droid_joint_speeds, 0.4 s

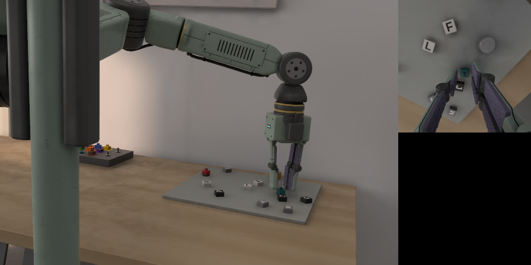R joints -13 105 104 90 75 77 -105, 710 -279 762, 0 0 -100, 53 -85 0, 25. Torso joints 581. Base. Camera -241 -390 1027, 94 30 -18, 32 -95 6

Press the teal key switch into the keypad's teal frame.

[0.00, -0.02, 0.02, 0.00, 0.02, -0.02, 0.00, 0.79, 0.000, 0.000, 0.000, 0.000]
